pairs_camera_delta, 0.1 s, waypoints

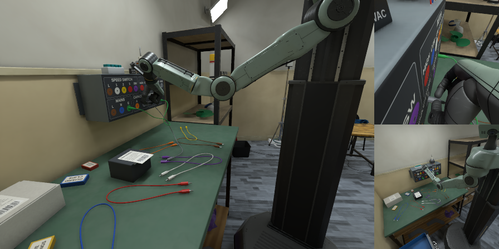R -223 -109 933, -45 82 36, 50 -11 86, 0, tips 22 42 129, 24 67 132, 8 54 76, -14 52 67. Base. Camera 1173, -3 -96 -28

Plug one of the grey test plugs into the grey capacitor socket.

position x=+26 y=-16 z=-14 rotation rx=+0.0 ry=+0.1 rz=+0.1 grip=+1 thumb thumb_x=+0 thumb_y=-2 thumb_z=+0 index index_x=+0 index_y=+1 index_z=-1 middle middle_x=+0 middle_y=+0 middle_z=+0 ring ring_x=+0 ring_y=-1 ring_z=+1 | base forward=+0 left=+0 turn_left=+0.0
